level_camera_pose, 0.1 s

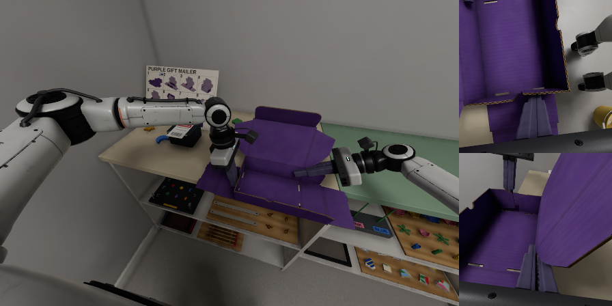R 248 423 367, -82 51 24, 28 0 96, 2. L 17 429 326, 19 98 -8, -28 -2 -96, 0. Base. Head 15 42. Camera 1329, 0 67 74, 100 0 0
R562606342418551524528500596002 L504607331519598492472498404000 B500500500 E500500

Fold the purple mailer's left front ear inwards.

R562606342418551524528500596000 L511607328518598487472492404000
